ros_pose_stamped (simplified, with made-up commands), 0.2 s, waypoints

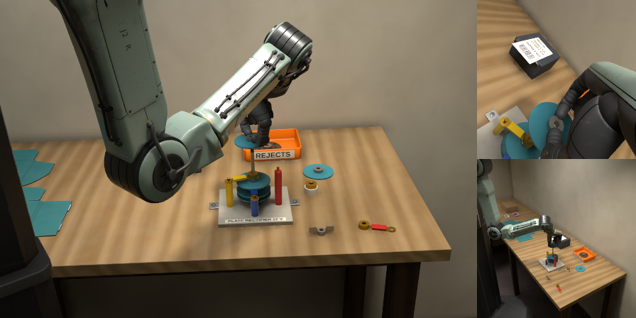R 442 214 1012, 0 0 -100, 17 99 0, 7, tips 23 37 129, 24 72 131, 8 54 76, -13 52 67. Base. Camera -135 -673 1528, 46 76 -47, 84 -54 -5
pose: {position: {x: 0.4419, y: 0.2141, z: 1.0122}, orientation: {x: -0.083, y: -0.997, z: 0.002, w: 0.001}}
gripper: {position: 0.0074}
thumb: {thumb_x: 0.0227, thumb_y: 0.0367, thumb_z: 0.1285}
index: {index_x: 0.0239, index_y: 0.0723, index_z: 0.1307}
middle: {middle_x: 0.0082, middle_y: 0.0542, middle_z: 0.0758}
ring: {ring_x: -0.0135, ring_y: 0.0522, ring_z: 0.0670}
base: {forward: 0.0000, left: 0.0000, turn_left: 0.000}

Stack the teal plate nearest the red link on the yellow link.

pose: {position: {x: 0.4414, y: 0.2137, z: 1.0124}, orientation: {x: -0.085, y: -0.996, z: 0.002, w: -0.001}}
gripper: {position: 0.0000}
thumb: {thumb_x: 0.0243, thumb_y: 0.0516, thumb_z: 0.1216}
index: {index_x: 0.0269, index_y: 0.0578, index_z: 0.1222}
middle: {middle_x: 0.0082, middle_y: 0.0534, middle_z: 0.0763}
ring: {ring_x: -0.0135, ring_y: 0.0522, ring_z: 0.0669}
base: {forward: 0.0009, left: 0.0000, turn_left: -0.001}
